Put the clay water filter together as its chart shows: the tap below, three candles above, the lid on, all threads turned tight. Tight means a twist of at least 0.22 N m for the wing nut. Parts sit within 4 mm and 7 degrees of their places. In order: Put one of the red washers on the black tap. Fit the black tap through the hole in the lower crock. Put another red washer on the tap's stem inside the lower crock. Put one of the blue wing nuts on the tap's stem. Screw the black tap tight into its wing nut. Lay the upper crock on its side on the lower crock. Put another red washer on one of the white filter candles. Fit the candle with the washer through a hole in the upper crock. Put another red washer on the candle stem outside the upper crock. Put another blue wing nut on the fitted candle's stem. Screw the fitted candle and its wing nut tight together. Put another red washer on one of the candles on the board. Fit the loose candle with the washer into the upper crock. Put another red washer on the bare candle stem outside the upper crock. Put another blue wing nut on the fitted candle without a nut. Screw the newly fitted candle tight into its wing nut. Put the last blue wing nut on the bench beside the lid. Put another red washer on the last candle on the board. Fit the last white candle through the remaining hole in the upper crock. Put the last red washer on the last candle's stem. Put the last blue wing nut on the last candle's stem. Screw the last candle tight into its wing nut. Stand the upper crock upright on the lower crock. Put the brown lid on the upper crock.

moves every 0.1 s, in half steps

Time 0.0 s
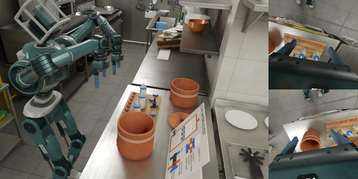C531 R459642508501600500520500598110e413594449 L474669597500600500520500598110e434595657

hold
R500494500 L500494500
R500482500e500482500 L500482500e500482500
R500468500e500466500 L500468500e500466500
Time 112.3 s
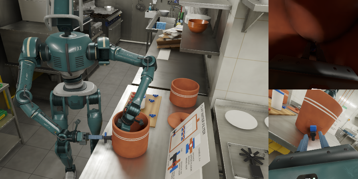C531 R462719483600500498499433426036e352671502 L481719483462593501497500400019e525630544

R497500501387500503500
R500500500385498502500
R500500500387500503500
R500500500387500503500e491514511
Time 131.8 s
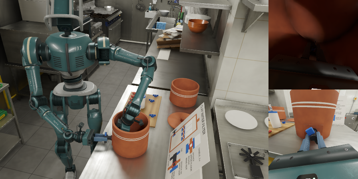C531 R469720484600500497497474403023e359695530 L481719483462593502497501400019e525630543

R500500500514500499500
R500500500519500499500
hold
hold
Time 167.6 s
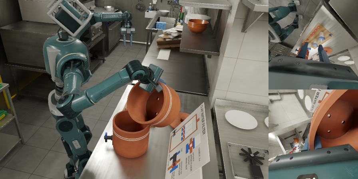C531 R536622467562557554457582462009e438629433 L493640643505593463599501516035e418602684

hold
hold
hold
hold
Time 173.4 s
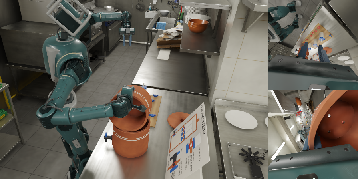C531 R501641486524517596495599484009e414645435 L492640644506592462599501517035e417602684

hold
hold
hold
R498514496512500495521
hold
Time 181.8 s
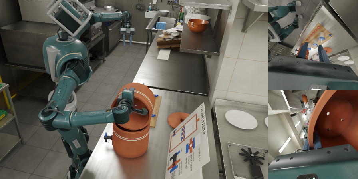C531 R502638482522505597499600496009e416648435 L492640643505593463599501517035e417602684

R496502502
R496506502
R496506502
R497504501
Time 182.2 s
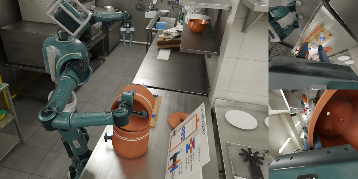C531 R501641482522504597499600496009e415648435 L492640643505593462599501517035e417602684

R499504502
R502506501
R502508501
R503512499
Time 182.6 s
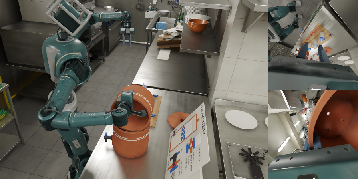C531 R501642482522505597501600495009e415648435 L492640643506592462599501517035e417602684

R503514499
R503518499
R504520498
hold
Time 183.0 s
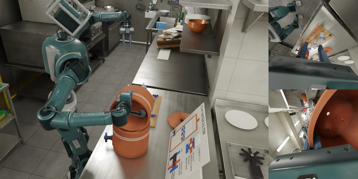C531 R500642483521505598502600495009e414648435 L491640644506592462599501517035e417602684

R507518495508502502500
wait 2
R507516495
R506518494
R503518495
R501518494
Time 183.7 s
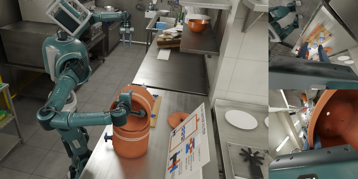C531 R499642483521505598503600495009e413649436 L492640644506592462599501517035e417602684

hold
R503516495
hold
hold
R502496497502500501500
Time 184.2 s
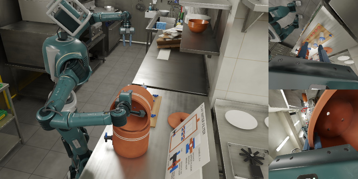C531 R499642483521505598503600495009e413649436 L492640644506592462599501517035e417602684

hold
hold
R499498497
R500498496504502498500
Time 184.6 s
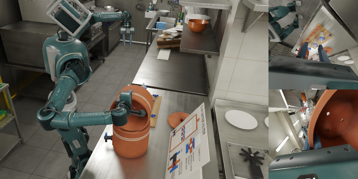C531 R499642483521506598502600494009e414648435 L492640643506593462599501517035e417602684

hold
R500494500500500500500
hold
hold
hold
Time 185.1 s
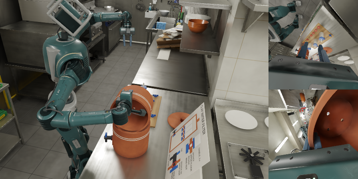C531 R500642483520508598501600492009e414648435 L492640643505593462599501517035e417602684

R497494501501500498500
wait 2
R497494498503500499500
hold
R498498499503500499518
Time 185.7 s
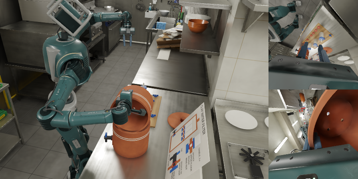C531 R500642483520508598501600491009e414647435 L492640643505593462599501517035e417602684

hold
hold
hold
hold
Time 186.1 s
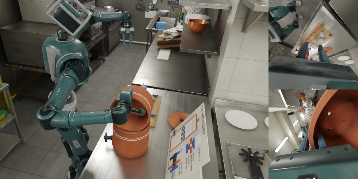C531 R499642483520507598502600492027e414647435 L492640643506593462599501517035e417602684

hold
hold
hold
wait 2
R494512471
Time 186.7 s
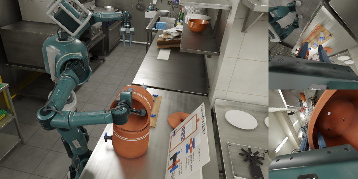C531 R499642483520507598501600492027e414648435 L492640643506592462599501517035e417602684

R487520439
R485512419
R483504414e503500499
R482514408e507502500
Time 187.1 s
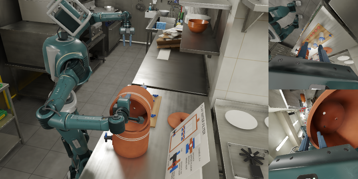C531 R497644470520507598502600492028e413647435 L492640644506592462599501517035e417602684

R481530410e510502499
R486534429
R490528457
R495516481
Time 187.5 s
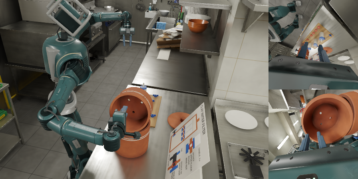C531 R493650454521507598501600493027e415647435 L492640643506593462599501517035e417602684

hold
hold
R500500500
hold
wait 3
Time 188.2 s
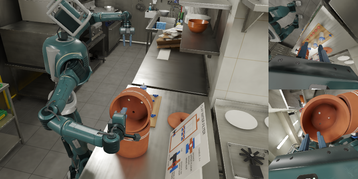C531 R493651453520507598501600492027e416647435 L492640643506593462599501517035e417602684

R506484513492500502513
R512468528485500505500
R516460537483502506500
R515458539483502506500
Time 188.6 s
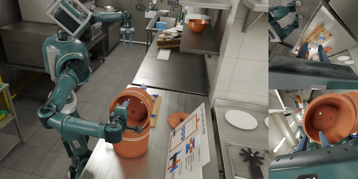C531 R495645458520516596498599484040e415644434 L492640643506593462599501517035e417602684

R516458537483502506500
R516464540484502507500e509486496
R514480548491500504500e508496498
R514498555495500501500e503498499
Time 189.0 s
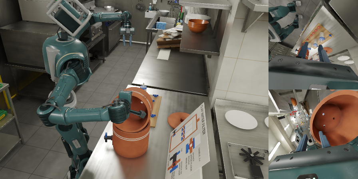C531 R498638467520528594494596473040e416641433 L492640643506593462599501517035e417602684

R513512556e497502501
R512518558e502506501
R514518559e504504500
R514518559
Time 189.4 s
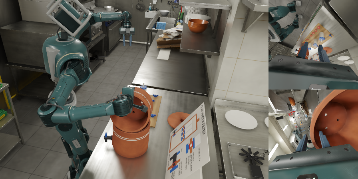C531 R501641480520529594494596472040e417641433 L492640643506593462599501517035e417602684

R511516553
R508512542
R506508522
R501504505
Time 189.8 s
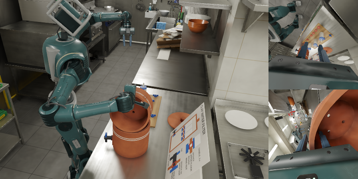C531 R503644489520529594494596472040e418641433 L492640643506593462599501517035e417602684

hold
R498500499500500500460
hold
hold
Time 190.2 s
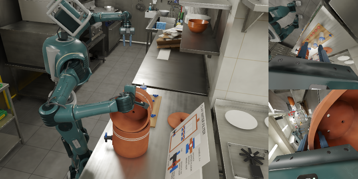C531 R503644489520529594494596472034e418641433 L492640643506593462599501517035e417602684

hold
hold
hold
hold
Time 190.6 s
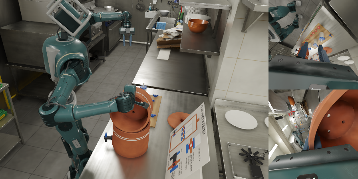C531 R503644489520529594495596472009e418641433 L492640643506592462599501517035e417602684

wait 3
R501484498
R501468498502500501500
R499458495511500497500
R495462493520502493500
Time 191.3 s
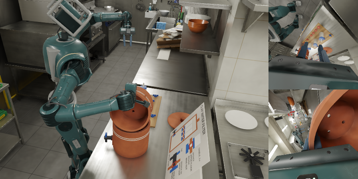C531 R504641488520528594494596473009e419640433 L493640643505593463599501517035e417602684

R494468487522502494500
R495474485522500494500
R495484488523500493500e494524506
R495494488525500494500
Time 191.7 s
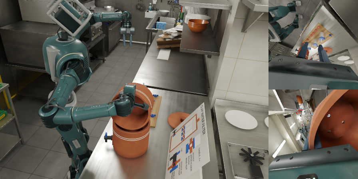C531 R503638485522513597497599487009e417644434 L492640643505593463599501517035e417602684

R493496489524500495500
R494496490521500496500
R496492495515500497500
hold
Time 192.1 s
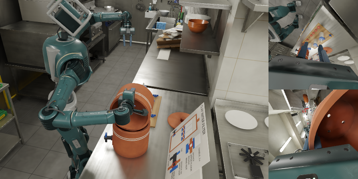C531 R503639483522502598499600498009e416647435 L492640643505593463599501517035e417602684

hold
hold
R497488501
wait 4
R497494505
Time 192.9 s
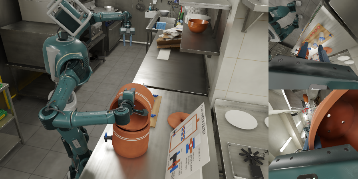C531 R502639483522503598499600498009e416647435 L492640643505593462599501517035e417602684

R495500509
R495502509
R494500506
R496500502505500499500
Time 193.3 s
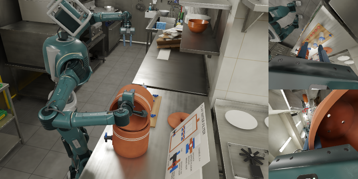C531 R502642484522502598499600498009e415647435 L492640643505593462599501517035e417602684

R500500500503500499500
R500500500
R499500497503498499500
hold
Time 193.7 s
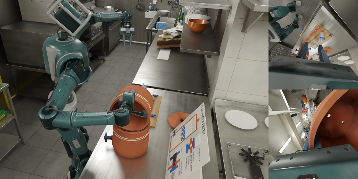C531 R503642484522503598498600497009e416646435 L492640643505593462599501517035e417601684

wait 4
R497502498500500500500
R498504499498500499500
R498504499
hold
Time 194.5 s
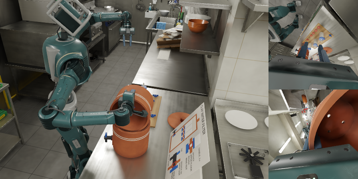C531 R503642484522504597498600496009e416646435 L492640643506592462599501517035e417602684

R499504497500502500500
hold
hold
R498504499499500502500
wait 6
R500502500
hold
hold
R500500500500498500500
hold
hold
hold
R500494500500500500500
hold
hold
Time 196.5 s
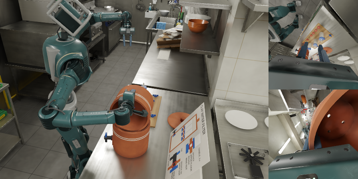C531 R503642484522505597497600495009e416646435 L492640643505593462599501517035e417602684

R498494499503500499500
R498494499501500498500
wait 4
R498500499500500500537
hold
hold
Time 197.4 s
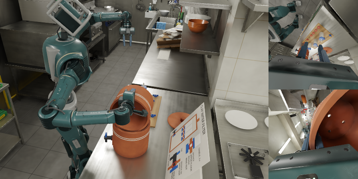C531 R503642484522505597497600495020e416645435 L492640643506593462599501517035e417601684

hold
hold
hold
R499500502
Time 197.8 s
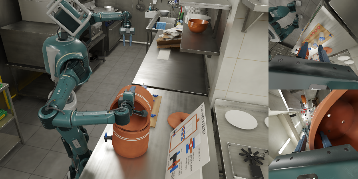C531 R503642484522505597497600495046e416646435 L492640643505593462599501517035e417602684

hold
hold
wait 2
R496502475
R491504448501498498500
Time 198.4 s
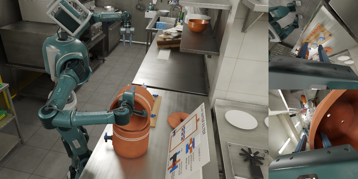C531 R502642483522505597497600495046e415645435 L492640643506592462599501517035e417602684

R486502429
R482496420500500500500e500502500
R481494417e503500499
R482496420e508496498
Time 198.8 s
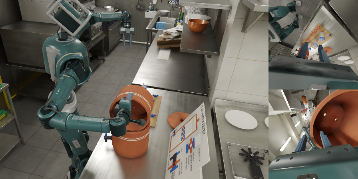C531 R499642466522505597498600496046e415645435 L492640643506592462599501517035e417602684

R486496434e511494497
R490498450
R495498474
R498498492
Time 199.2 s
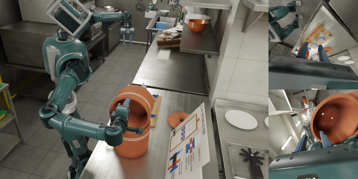C531 R496642455522505598498600496046e417644434 L492640643506592462599501517035e417602684

hold
hold
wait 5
R501502498
hold
